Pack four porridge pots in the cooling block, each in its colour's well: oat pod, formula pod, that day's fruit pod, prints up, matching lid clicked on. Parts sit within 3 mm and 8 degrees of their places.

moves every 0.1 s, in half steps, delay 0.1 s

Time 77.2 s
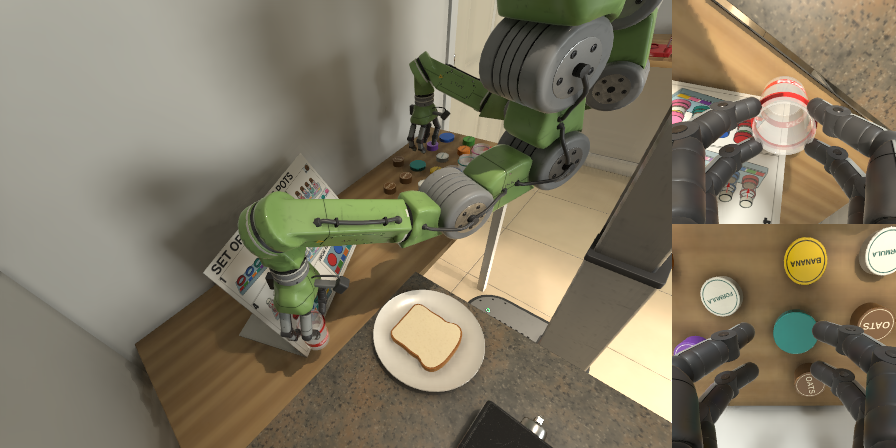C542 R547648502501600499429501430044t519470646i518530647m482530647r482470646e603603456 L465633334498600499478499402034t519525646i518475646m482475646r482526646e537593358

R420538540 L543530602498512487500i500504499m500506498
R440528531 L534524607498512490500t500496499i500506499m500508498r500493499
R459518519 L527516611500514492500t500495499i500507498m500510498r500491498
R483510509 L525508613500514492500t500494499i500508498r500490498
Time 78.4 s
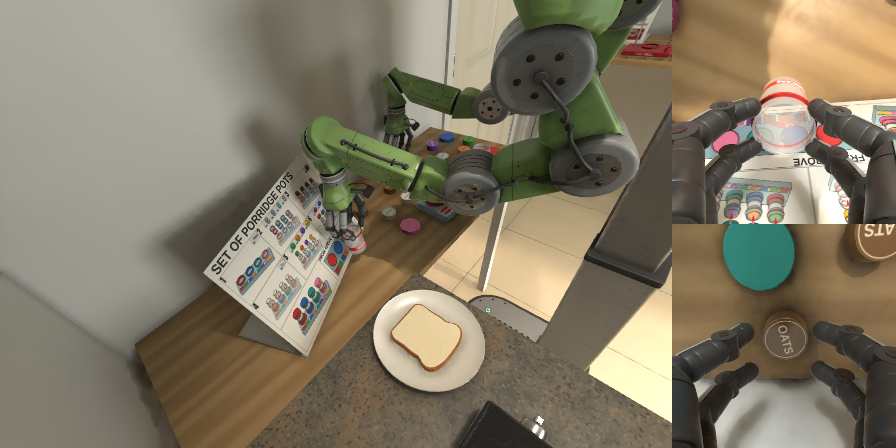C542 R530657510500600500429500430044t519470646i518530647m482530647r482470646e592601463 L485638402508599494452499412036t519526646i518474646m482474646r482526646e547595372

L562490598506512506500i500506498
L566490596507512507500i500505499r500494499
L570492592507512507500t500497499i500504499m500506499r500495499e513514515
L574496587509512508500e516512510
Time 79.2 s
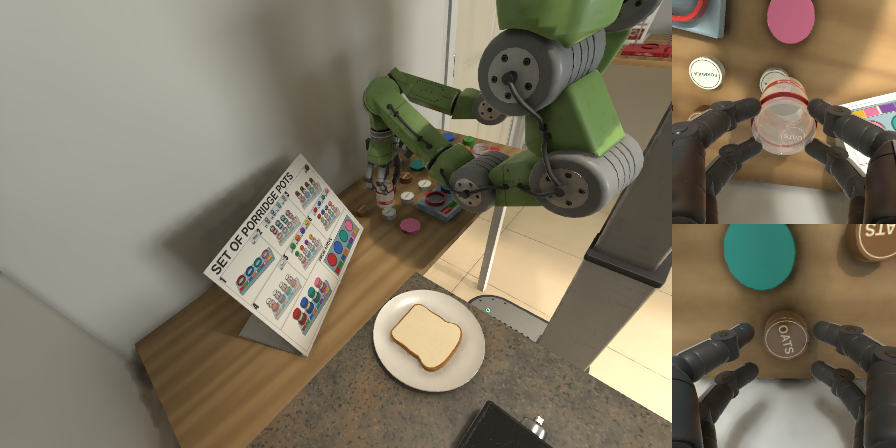C542 R530657510500600500429500430044t519470646i518530647m482530647r482470646e592602463 L515636438495600503437499422035t519525646i518474646m482474647r482526646e556601373

L613500514504512501500
L615502507501512499500
L608504503500512497500e509494479
Re499496501 L585504501498510496500e505490486
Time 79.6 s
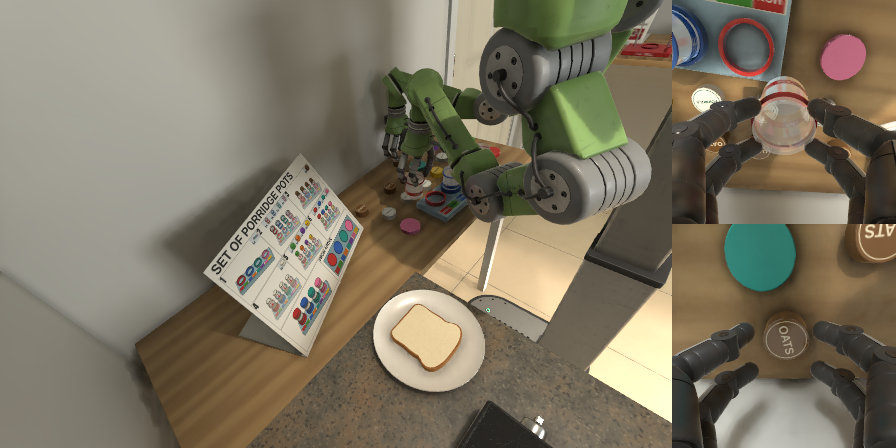C542 R530656510500600500429500430044t519470646i518530647m482530647r482470646e592601463 L538637441492600506431499428035t519525646i518474646m482474647r482526646e560602367

L558504500498506496500
L531504499
hold
hold
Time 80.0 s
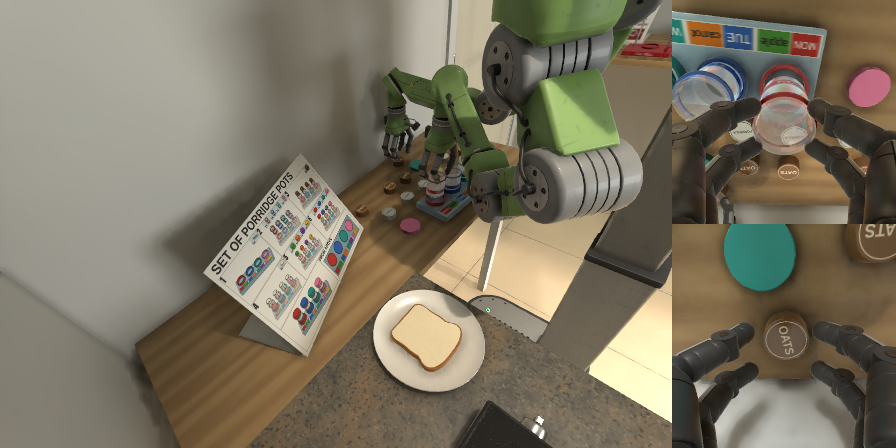C542 R530656510500600500429500430044t519470646i518530647m482530647r482470646e592601463 L549637442494600505428499430035t519525646i518474646m482474647r482526646e560601366

hold
hold
hold
R500498497 L500500497
hold
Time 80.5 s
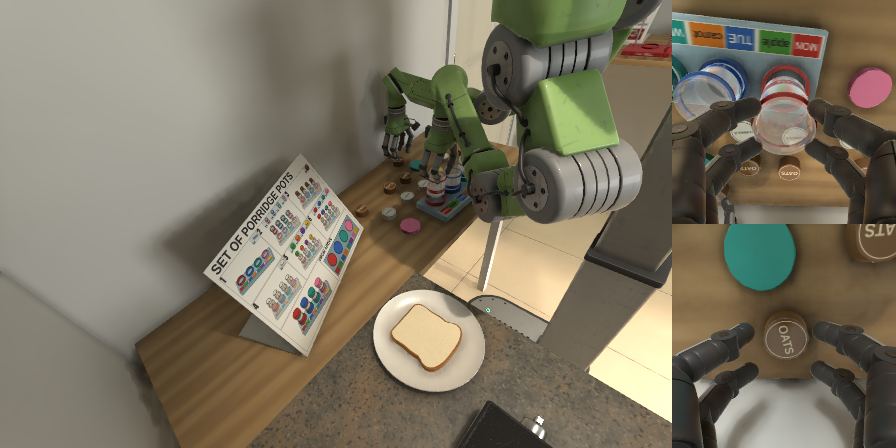C542 R530656510500600500429500430044t519470646i518530647m482530647r482470646e592601463 L548638442495600505428500430035t519525646i518474646m482474647r482526646e560601366

hold
R501500499 L501502499
R501512499 L501508499
R501526499t500502500i500497500m500497500r500502500 L504516498
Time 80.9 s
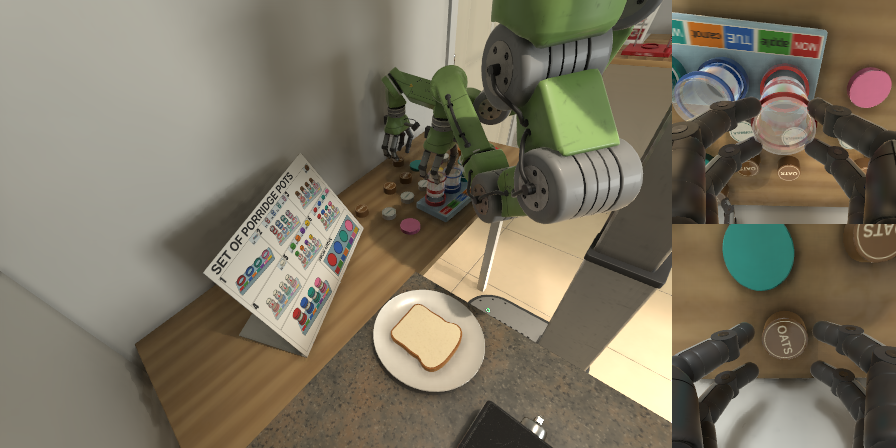C542 R530657509500600500429500430044t519470646i518530647m482530647r482470646e592602463 L548638442495600505428500430035t519525646i518474646m482474647r482526646e560602366

R500528497500502500500t500505500i500495500m500495500r500505500 L504522498
R500520497i500495500m500495500 L501526499t500498499i501503499m501505499r501496499
R501512499t500504500i500495500m500495500r500505500 L501522499t500499500i500501500m500502500r500498500
R501506499t500504500i500495500m500495500r500505500 L501516499t500501500i500499500m500499500r500501500
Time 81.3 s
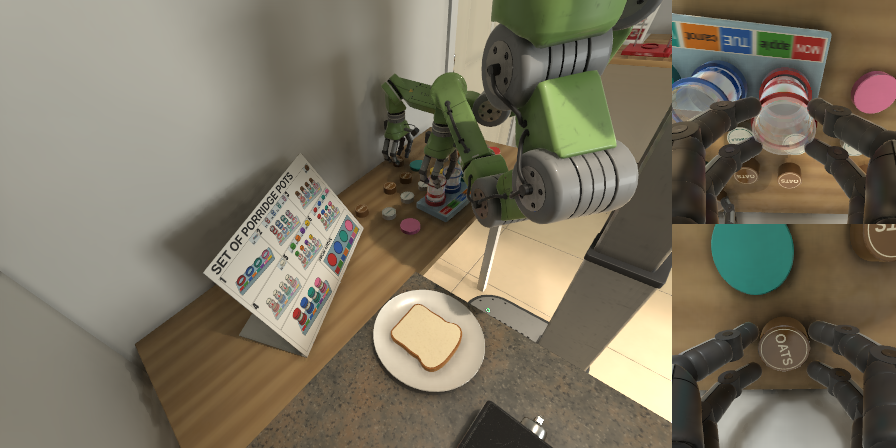C542 R530662509500600500428500431035t519475646i518526647m482526647r482474646e592603463 L549643442495600505428500430035t519525646i518474646m482474647r482526646e560605366

R501502499t500504500i500496500m500495500 L501508499t500501500i500499500m500499500r500501500
Ri500496499m500496499r500504499 L501504499t500502500i500498500m500498500r500502500
Rt500506498i500490497m500490497r500509497 L501502499t500503500i500497500m500497500r500502500
R501498499t500510497i500484495m500485495r500515495 L501498499t500506500i500494500m500494500r500506500
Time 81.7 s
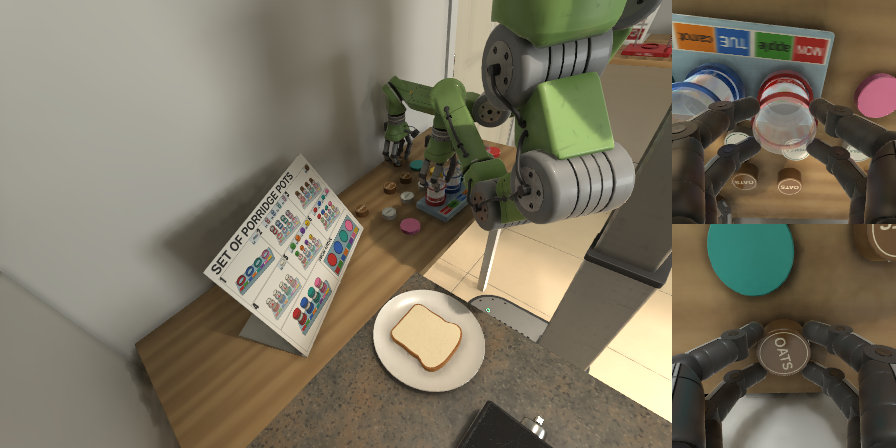C542 R530663509500600500428500431028t519478646i518522646m482522647r482478646e592603463 L549645442495600505428500430038t519527646i518473646m482473647r482528647e560606365

R503486500t500510496i500485495m500485495r500515495 L501486499t500507500i500494500m500494500r500506500
R506472497 L499474499t500501500i500499500m500499500r500501500
R522452488i500488496m500488496r500513496 L489464497500504500500r500498500
R539436479t499508497i500489496m500489496r500511496 L475460501499510499500
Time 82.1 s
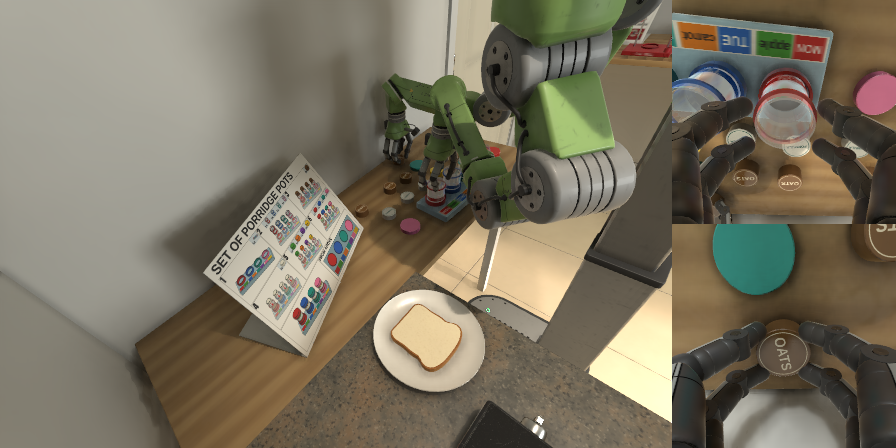C542 R530659509500600500428500431023t519480646i518519646m482519646r482480645e593603462 L548641442495600505428500430048t519532646i518468646m482468647r482532647e560603366

R559434470 L453470502499520499500
R574440463 L435488502499530499500
R583450460 L422506503499534499500
R584456458i500489496m500487495r500511497 L419516503497536500500
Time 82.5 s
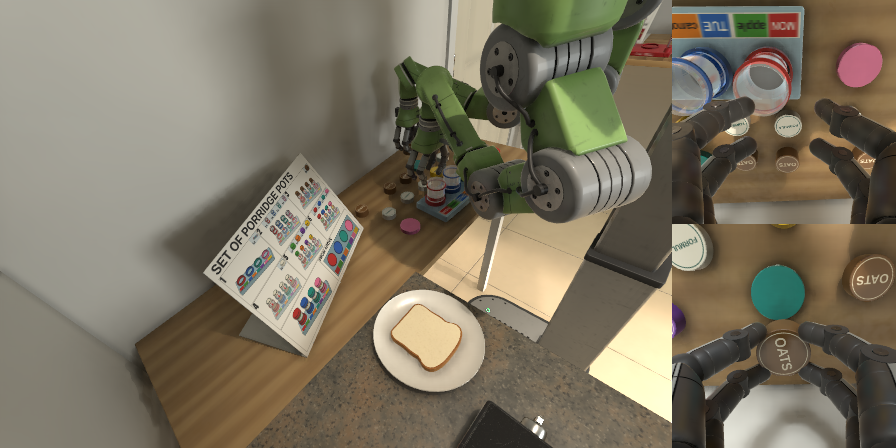C542 R544646503499600501428500431022t519480645i518519645m482519646r482481645e605603455 L537637442498600505417501443045t519531646i518470646m482469647r482530647e559599370

R587462458 L418524505497536500500
R590466455 L418528505499536501500
R591470454 L421530505499536501500
R591474454t500509497i500488496r500513495 L421532505499536501500
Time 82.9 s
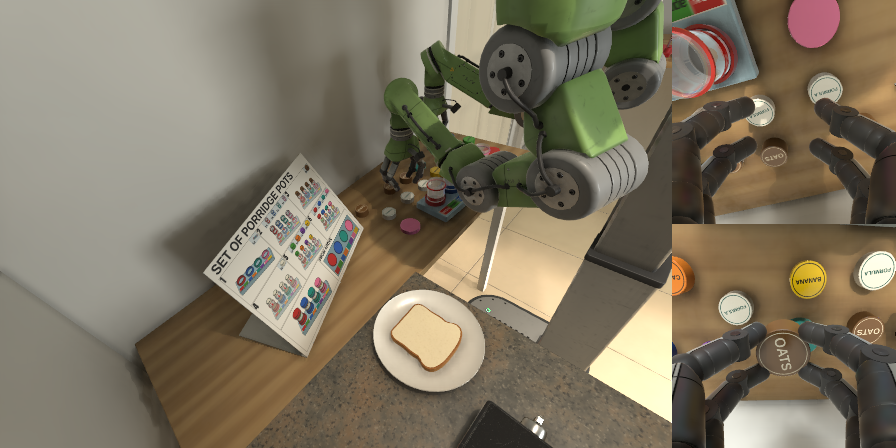C542 R562638494499600501428500431023t519480646i518519645m482519646r482480646e619601444 L520642443500600503406501467045t519531646i518470646m482469647r482530647e554599376

R592478455 L419536503499536501500
R592482455 L418538505499536501500
R591488454 L420540506499536501500
R587494456 L424540505499534504500
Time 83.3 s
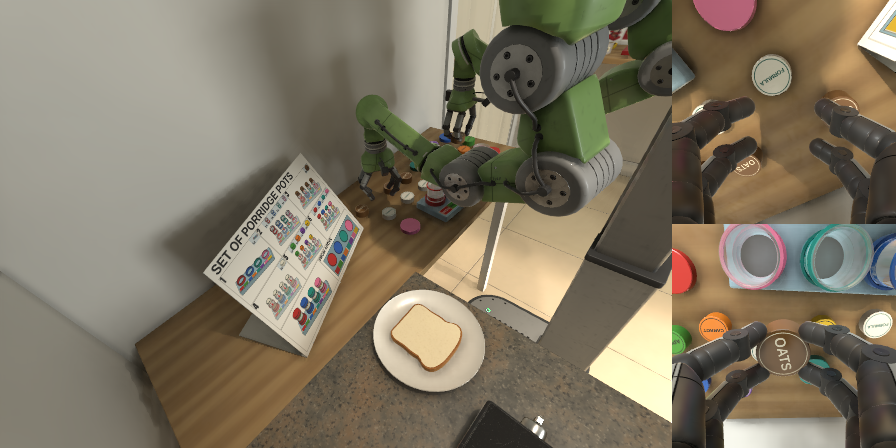C542 R581634485498600501428499431023t519480645i518519645m482519646r482480645e634598431 L503650444501600501400501493045t519531646i518470646m482469647r482530647e546599383

R567506467 L439532503500526503500e471498522
R543514478 L456522502500518503500e478496515
R521512490 L477512501e490498507
R510504496
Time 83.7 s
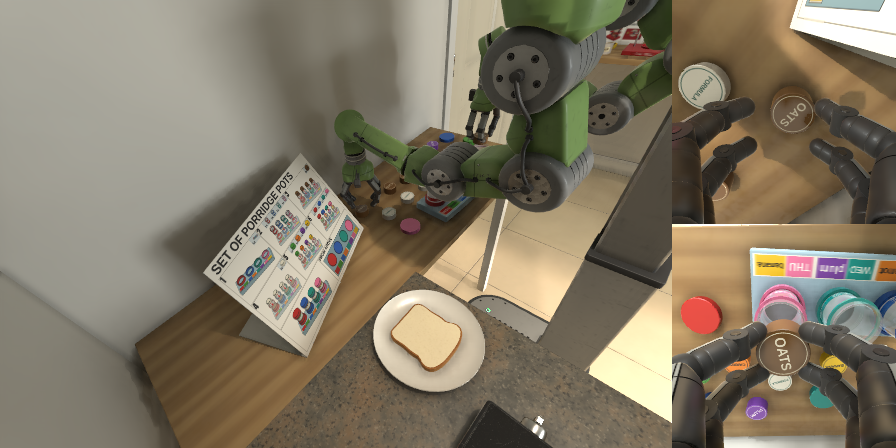C542 R593635479499600500428500431023t519480645i518519645m482519646r482480645e640599423 L491656445501600500401501510045t519531646i518470646m482469647r482530647e541599387

hold
hold
hold
R500500497
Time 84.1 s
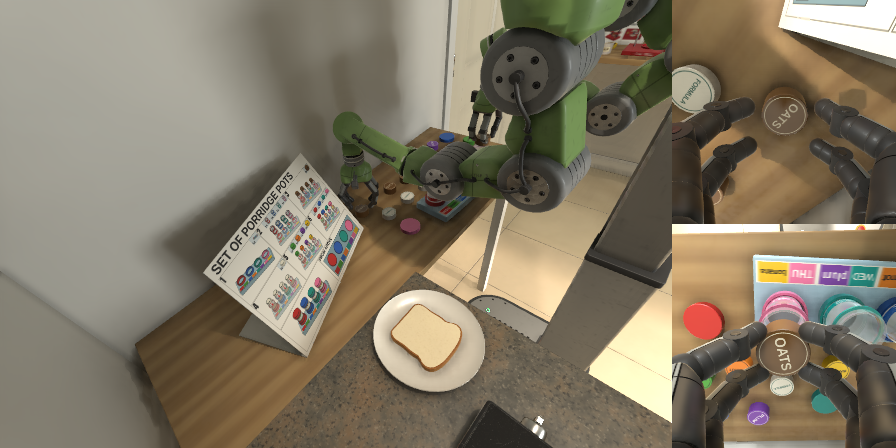C542 R593635479500600500428500431023t519480645i518519645m482519646r482480645e640598423 L490657445500600500401500510045t519531646i518470646m482469647r482530647e541599387

R500506497 L500508500
R500514500 L500522500
R500524500t499504499i500494498m500494498r500507498 L501528499t500495500i500505500m500505500r500495500
R501530499t500499500i500499500m500499500r500501500 L501524499t500490500i500510500
